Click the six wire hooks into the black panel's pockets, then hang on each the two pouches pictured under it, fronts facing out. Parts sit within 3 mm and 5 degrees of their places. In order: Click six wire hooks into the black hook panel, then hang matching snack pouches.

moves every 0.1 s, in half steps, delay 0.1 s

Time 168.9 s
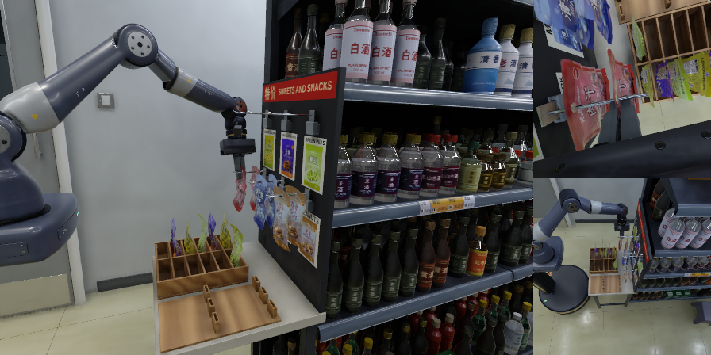C513 R485555478514596475411502455002e416462444

R504498501501496498500
hold
hold
R500498497500500500516
hold
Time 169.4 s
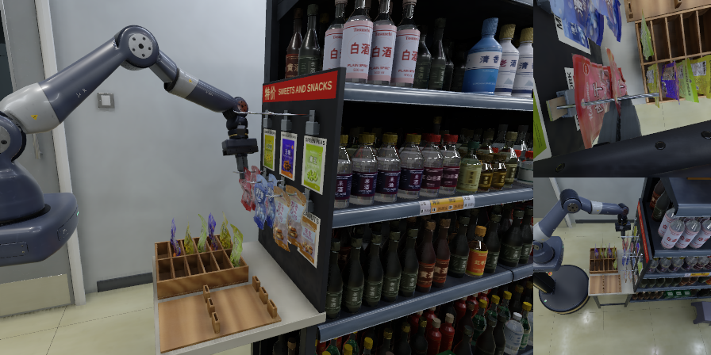C513 R486555479516596476412503452002e417463445

hold
R497498498
R497494498501500498500
R497484500503500495500
R497472505506500492500
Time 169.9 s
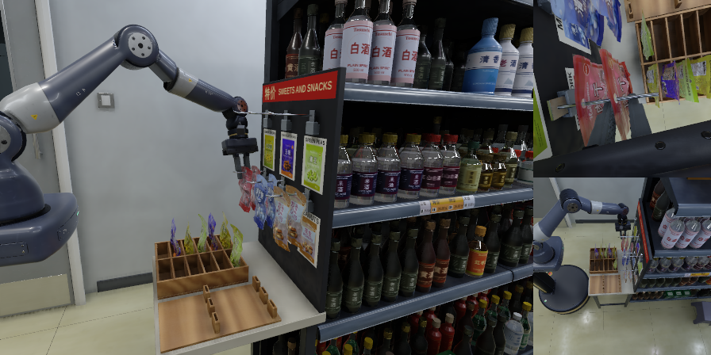C513 R486554479517596477412504452018e417463444

R494458508508500486500
R494450508510500482500
R494454508509500484500
R495464507505500489500
R498480503
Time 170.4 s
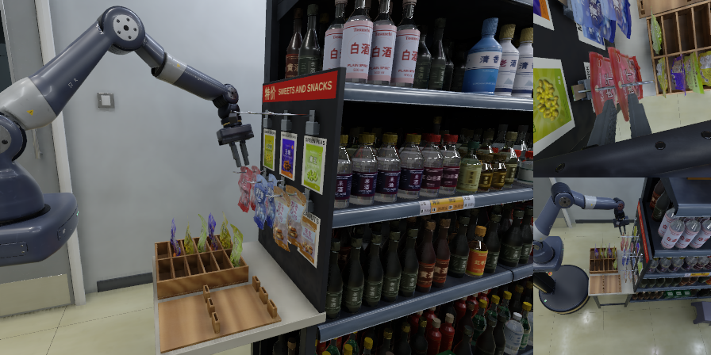C513 R485543482530594484414519453018e409453441

R498494499501500498500
hold
hold
hold
R475498487501504498500
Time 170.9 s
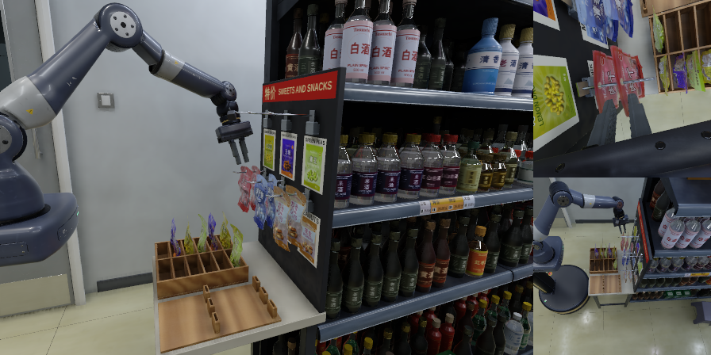C513 R485542482530594485414520453018e409453441

R446498477503508495500
R420498468503512492500
R406502463503512492500
R402510466503512495500
R404522467502510497503
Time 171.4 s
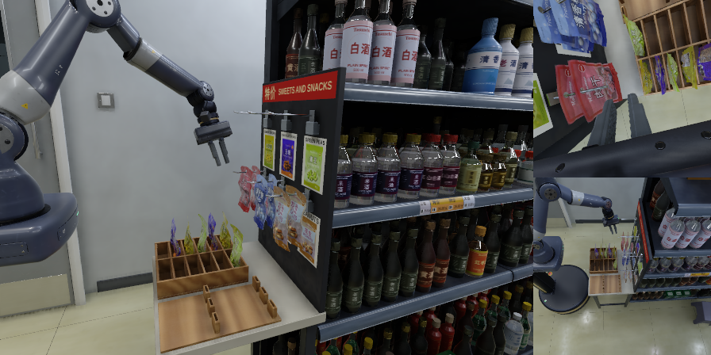C513 R467543475534593484412526461018e398443435

R406536471500506500500
R406548473
R411552477498500503500
R414556476499500504503
R423564481499500504500
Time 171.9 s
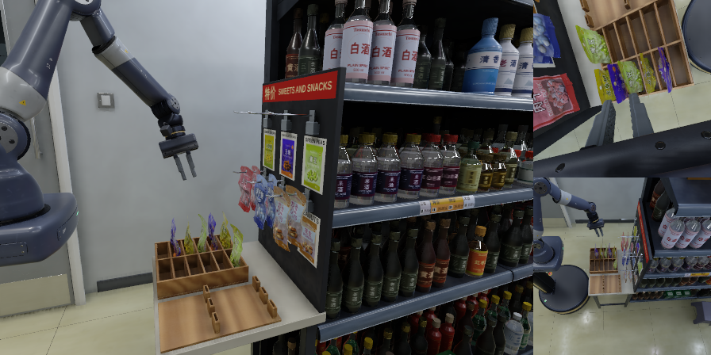C513 R439557467533593483410526464024e387437434

R438572484
R462576491
R483574496
R498560499
R504542501
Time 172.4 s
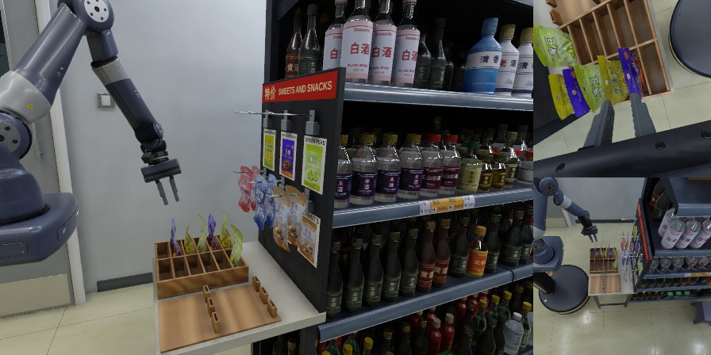C513 R430576465532593483410524464024e391445445

R503520500
hold
hold
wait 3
R501498498
R503498500
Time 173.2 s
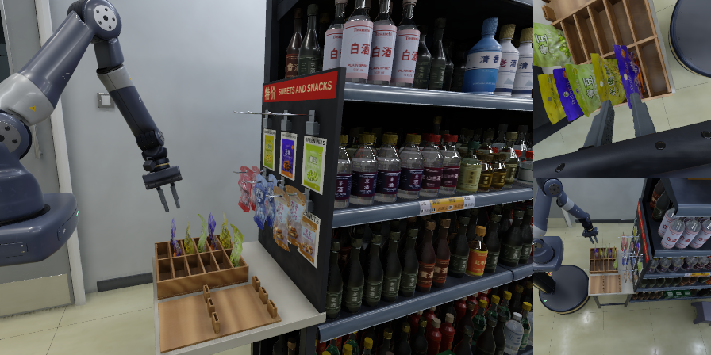C513 R431579465532593483410524464024e392447447

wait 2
R500500497
hold
R499506494497500508500
R497516490491500520500
R496530488491500528500
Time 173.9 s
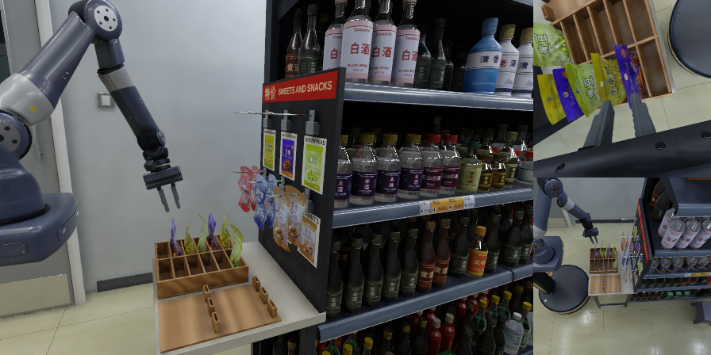C513 R431580465528594481409520464024e395449447

R498540486492500526500
R500544483495500518500
R500546483496500509500
R501544484498500503500
R501538488
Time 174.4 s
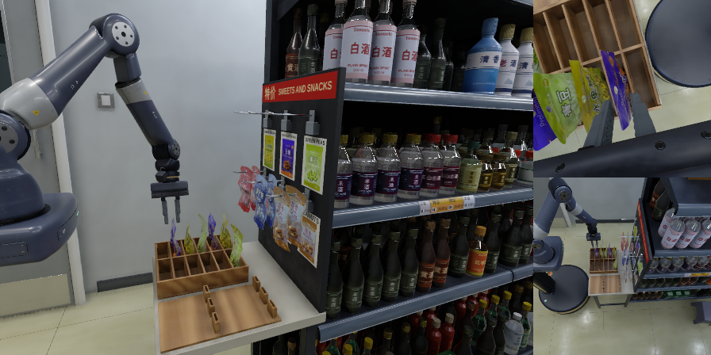C513 R431591461512596474407501463024e404458452

R500526490
hold
hold
R500498497
R500500497500500500476
